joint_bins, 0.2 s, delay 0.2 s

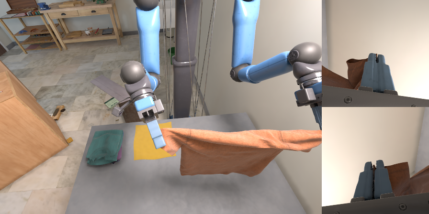R joints 9 17 121 24 -81 -99, 644 -211 1276, 83 28 -48, -50 0 -87, 7. L joints 6 17 123 5 -80 -94, 647 252 1277, 87 0 -49, 49 -1 87, 3. Torso joints 840. Base. Camera 849 -199 1643, -68 0 -73, 7 100 -6

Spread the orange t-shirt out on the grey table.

123 134 104 130 143 123 16 123 134 102 106 145 138 13 128 128 128 128
